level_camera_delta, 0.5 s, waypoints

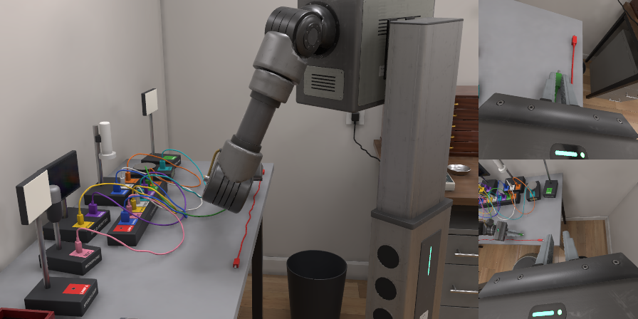R 170 283 1930, -70 71 -5, -7 0 100, 20. L 19 595 1632, 12 57 81, 99 -1 -15, 12. Base. Camera 625, 0 31 95, 100 2 0

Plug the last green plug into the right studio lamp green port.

R500500500 L472398523503459454488
